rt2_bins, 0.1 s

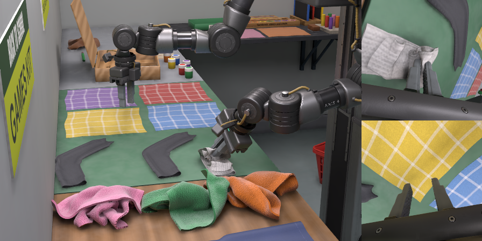R 539 -303 883, 1 0 -100, -65 -76 0, 36. L 336 52 839, 34 -54 -77, 16 -77 62, 7. Base. Camera 705 1404 1437, -18 -92 -34, -98 20 -1

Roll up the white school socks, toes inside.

0 128 128 128 128 128 128 171 128 129 128 128 128 128 245 128 128 128
